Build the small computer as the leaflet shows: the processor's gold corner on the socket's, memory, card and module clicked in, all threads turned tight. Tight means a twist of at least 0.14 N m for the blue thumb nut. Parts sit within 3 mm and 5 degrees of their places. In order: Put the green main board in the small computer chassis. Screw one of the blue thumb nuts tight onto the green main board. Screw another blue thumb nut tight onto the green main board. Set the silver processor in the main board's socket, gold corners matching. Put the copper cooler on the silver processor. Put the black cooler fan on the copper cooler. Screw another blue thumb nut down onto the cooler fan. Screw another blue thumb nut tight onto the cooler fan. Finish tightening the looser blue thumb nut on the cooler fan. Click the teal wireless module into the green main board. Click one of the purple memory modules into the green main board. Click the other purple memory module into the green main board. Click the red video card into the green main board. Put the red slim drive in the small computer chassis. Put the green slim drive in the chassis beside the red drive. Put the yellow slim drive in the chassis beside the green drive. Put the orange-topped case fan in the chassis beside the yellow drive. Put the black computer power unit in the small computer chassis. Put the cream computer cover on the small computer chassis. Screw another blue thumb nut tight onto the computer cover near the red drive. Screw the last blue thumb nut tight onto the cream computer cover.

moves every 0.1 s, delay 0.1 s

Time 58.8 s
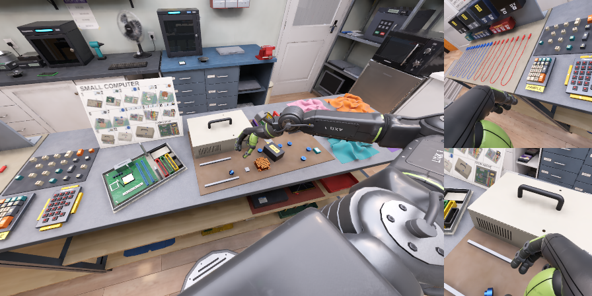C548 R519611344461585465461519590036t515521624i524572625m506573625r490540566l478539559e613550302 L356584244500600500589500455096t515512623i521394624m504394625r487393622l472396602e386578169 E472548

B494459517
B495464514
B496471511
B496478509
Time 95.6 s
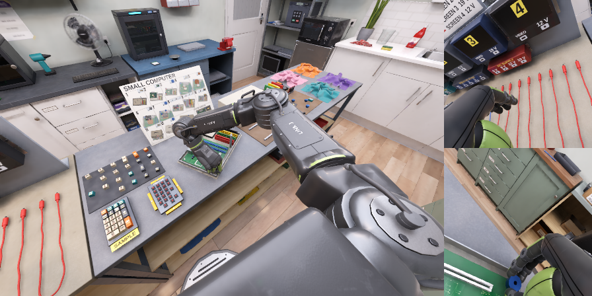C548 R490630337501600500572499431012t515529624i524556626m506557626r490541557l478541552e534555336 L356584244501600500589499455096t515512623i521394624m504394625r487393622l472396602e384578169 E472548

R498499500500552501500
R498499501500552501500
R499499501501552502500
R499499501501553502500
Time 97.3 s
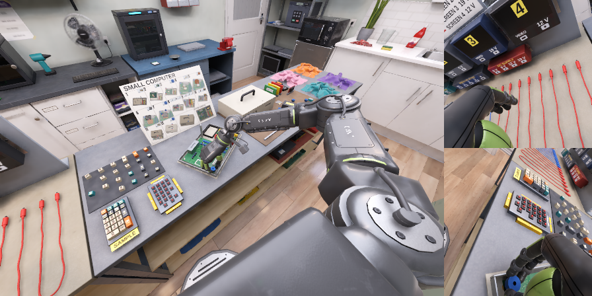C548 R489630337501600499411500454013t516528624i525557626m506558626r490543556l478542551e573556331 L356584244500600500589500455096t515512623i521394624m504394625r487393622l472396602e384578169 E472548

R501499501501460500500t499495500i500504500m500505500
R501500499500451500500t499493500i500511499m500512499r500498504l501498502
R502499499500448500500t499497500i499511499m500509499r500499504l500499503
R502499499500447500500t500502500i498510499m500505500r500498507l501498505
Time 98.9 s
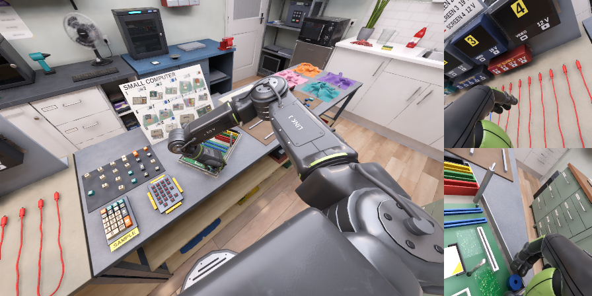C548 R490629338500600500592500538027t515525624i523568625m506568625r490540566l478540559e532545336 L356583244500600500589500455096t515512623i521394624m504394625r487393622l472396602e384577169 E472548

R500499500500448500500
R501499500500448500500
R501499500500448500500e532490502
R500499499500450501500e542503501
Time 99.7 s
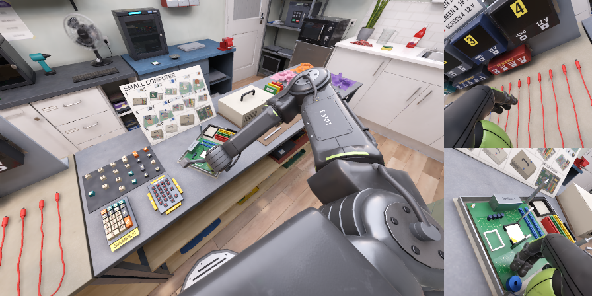C548 R489631338500600499476501597027t515525624i523568625m506568625r490540566l478540559e558543336 L356585244500600500589500455096t515512623i521394624m504394625r487393622l472396602e384578169 E472548

hold
hold
hold
hold
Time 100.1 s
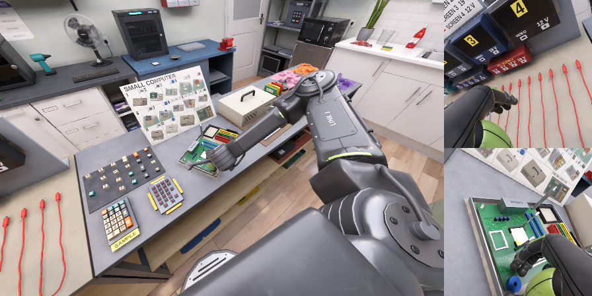C548 R489631338500600499473501596027t515525624i523568625m506568625r490540566l478540559e558543336 L356585244501600500589499455096t515512623i521394624m504394625r487393622l472396602e385578169 E472548

R502499500
R502499500
hold
R501499500
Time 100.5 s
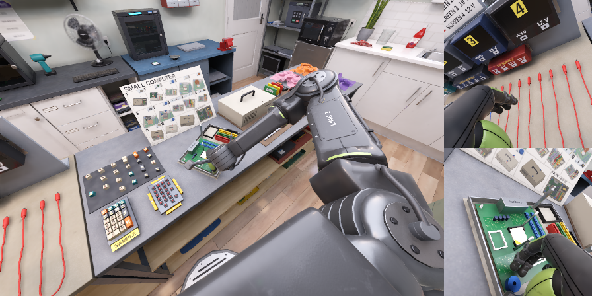C548 R489631338500600499474501596027t515525624i523568625m506568625r490540566l478540559e559543336 L356585244500600500589500455096t515512623i521394624m504394625r487393622l472396602e384578169 E472548

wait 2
R502499500t500504500i500497500m500496500
R502499499500501500500
R502499499500502500500t499500500i500497500m500495500
Rt499499500i500497500m500495500
R501499500500501500500i500497500m500495500
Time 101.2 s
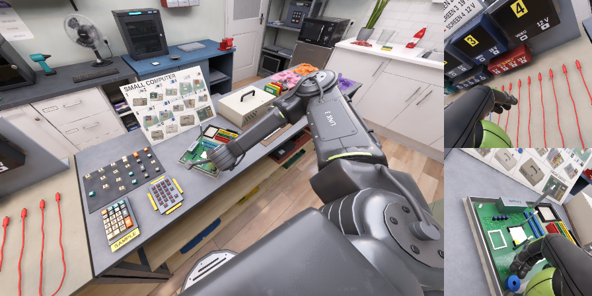C548 R489631338500600499475501597022t515527624i523565625m506563625r490540566l478540559e558543336 L356585244500600500589500455096t515512623i521394624m504394625r487393622l472396602e384578169 E472548

R501499500500502500500i500497500m500495500
Ri500497500m500495500
R502500500500503500500i500497501m500495500
R502500499500514500500i500497501m500499500
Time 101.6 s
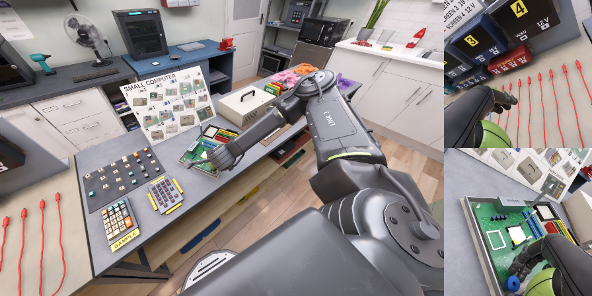C548 R489631338500600499478501597018t515526625i523561625m506557626r490540566l478540559e558544336 L356585244500600500589500455096t515512623i521394624m504394625r487393622l472396602e384578169 E472548

R502499499500527500500i500495500m500501500
R501499499500539500500i500494500
R501500499500547500500i500494500
R501500499500551500500t501507499i500498499m500497499
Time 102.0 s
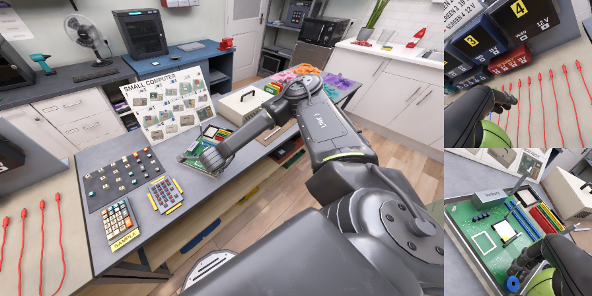C548 R490631338499600499524501597017t514525625i524557626m506558626r490540566l478540559e546549337 L356585244500600500589500455096t515512623i521394624m504394625r487393622l472396602e384578169 E472548

R502499498500552499500t501513497i499496497m500493497r500500498l501500499e469513499
R503500498500552499500t502519495i498494496m499490495r500500497l501500497e470502498
R502499498500551500500i498492496m499490495e473495497 Le499499500
R502498498500551500500i498492497r500500497l501500498e478491498
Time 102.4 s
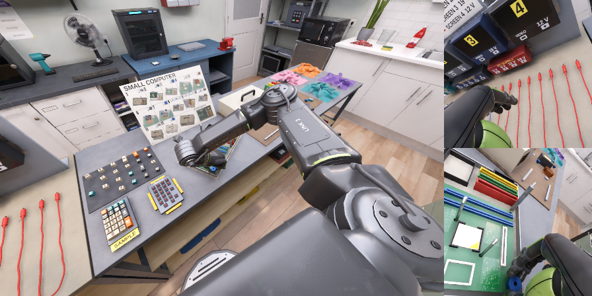C548 R490630338500600500587500550013t515529624i524556625m506557625r490540564l479540557e534550336 L356584244500600500589500455096t515512623i521394624m504394625r487393622l472396602e384578169 E472548

R502499498500552500500r500500497l500500498
R501498498500552500500l500500498
R501498499500551500500r500500497l500500498e504510500
R500499499500551501500
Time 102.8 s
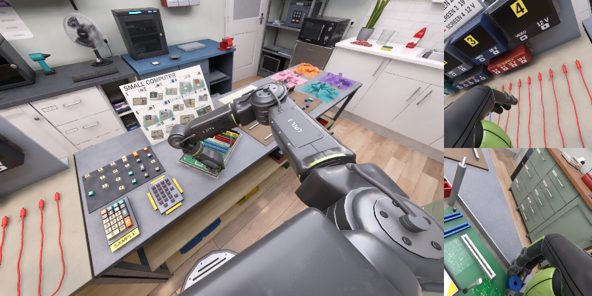C548 R490630337501600500596499473012t515529624i524556625m506558625r491540561l479540554e532553336 L356584244500600500589500455096t515512623i521394624m504394625r487393622l472396602e384578169 E472548

R500499499500552501500r500501497l500501498
R500498499500551501500
R500499500500551501500
R500499500500552501500t501515496r499501498l500501499
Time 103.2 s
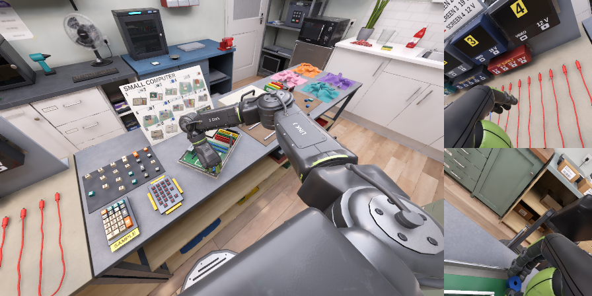C548 R490631337501600500549500413012t515529624i524556625m506558625r491541558l479541552e541557336 L356584244500600500589500455096t515512623i521394624m504394625r487393622l472396602e384578169 E472548

R500499500500551500500
R499499501500551500500
R500499501501551501500
R500498502501552501500
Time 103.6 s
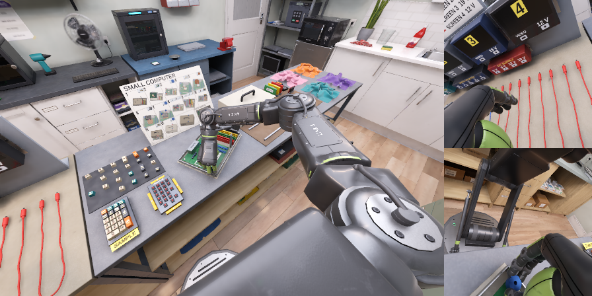C548 R490631337502600499472500404012t516530624i524557625m506558626r490542556l478541551e559558335 L356584244501600500589500455096t515512623i521394624m504394625r487393622l472396602e384578169 E472548

R500499502501551501500
R501499502501545501500t499515495m500489495r500501499l500500499
R501498502501536501500
R501498502501521501500
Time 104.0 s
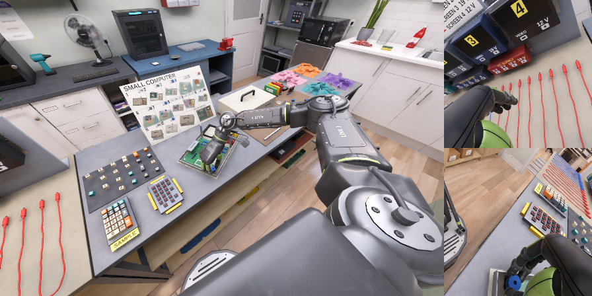C548 R489631337501600498415500447012t516530624i524557625m507558626r490542556l478542551e574556331 L356584244500600500589500455096t515512623i521394624m504394625r487393622l472396602e384578169 E472548

hold
R501498501
hold
Rt499511497i499493498m499492497
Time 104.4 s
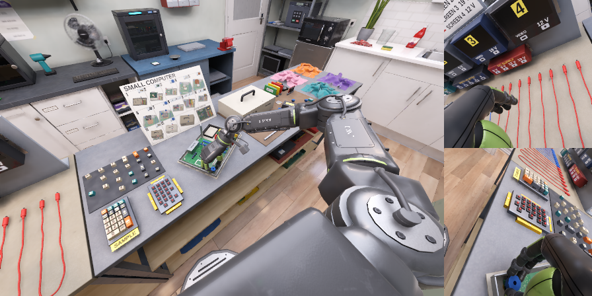C548 R489631337501600498409500458013t515530624i524557625m507558626r490543555l478541550e575555331 L356584244500600500589500455096t515512623i521394624m504394625r487393622l472396602e384578169 E472548

Rt500504499i499498499m500497499
R501498501501496500500t500499500i500501500m500501500
R501499501501485500500t500497500i500503500m500503500
R501499500501472500500t500495500i500504500m500504499
R502499499501459500500t500494500i500510499m500510499r500500503l501499503
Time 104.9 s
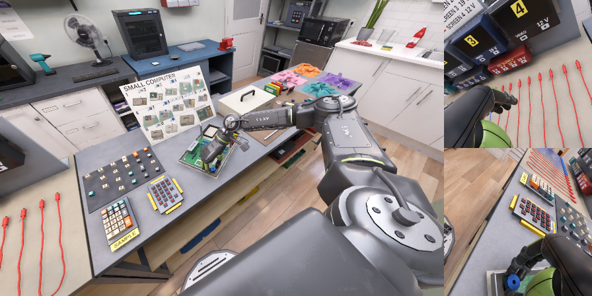C548 R489630338501600499420500439019t515527624i525561626m507561626r490543555l478541550e571557332 L356584244500600500589500455096t515512623i521394624m504394625r487393622l472396602e384578169 E472548

R502500498501451500500t500498500i500509499m499508499r500499504l500499503
R501500498501447500500t500501500i499505500m499504500r500498507l501498506e455501510
R502499498500447500500r500499503l500499503
R502499499500447499500i499499500r500500502
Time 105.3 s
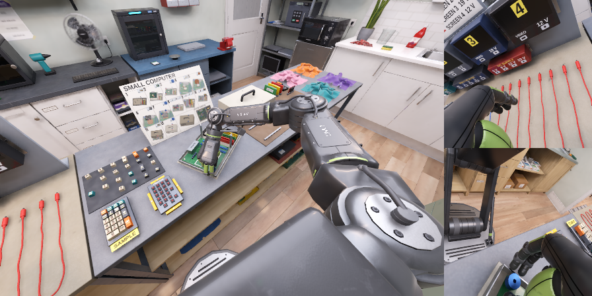C548 R489630337500600500485500401028t516525624i524569625m506568625r490541562l478539556e553558336 L356584244500600500589500455096t515512623i521394624m504394625r487393622l472396602e384578169 E472548

R502500499501447499500i500499500r500500502l500500502
R503500499501446500500r500501503
R503499500501447499500r500500502
R503499500501447499500r500500502l501500502
